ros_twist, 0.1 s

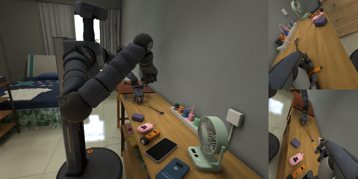R 400 -271 273, 0 0 -100, 29 96 0, 35, tips 15 13 111, 15 81 112, 7 44 75, -10 40 66, -21 39 59. L 360 210 -4, -7 -8 -99, -57 82 -3, 11, tips 18 -29 107, 18 -65 108, 6 -43 74, -10 -40 67, -22 -39 60. Base. Camera 377 -883 442, -4 96 -28, 100 5 3

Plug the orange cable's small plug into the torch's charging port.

right_twist: {linear: {x: 0.000, y: 0.000, z: 0.000}, angular: {x: 0.00, y: 0.00, z: 0.00}}
right_gripper: {position: 0.035}
right_thumb: {thumb_x: 0.000, thumb_y: 0.000, thumb_z: 0.000}
right_index: {index_x: 0.000, index_y: 0.000, index_z: 0.000}
right_middle: {middle_x: 0.000, middle_y: 0.000, middle_z: 0.000}
right_ring: {ring_x: 0.000, ring_y: 0.000, ring_z: 0.000}
right_little: {little_x: 0.000, little_y: 0.000, little_z: 0.000}
left_twist: {linear: {x: 0.000, y: 0.000, z: 0.000}, angular: {x: 0.00, y: 0.00, z: 0.00}}
left_gripper: {position: 0.011}
left_thumb: {thumb_x: 0.000, thumb_y: 0.000, thumb_z: 0.000}
left_index: {index_x: 0.000, index_y: 0.000, index_z: 0.000}
left_middle: {middle_x: 0.000, middle_y: 0.000, middle_z: 0.000}
left_ring: {ring_x: 0.000, ring_y: 0.000, ring_z: 0.000}
left_little: {little_x: 0.000, little_y: 0.000, little_z: 0.000}
cmd_vel: {linear: {x: 0.000, y: 0.000}, angular: {z: 0.00}}
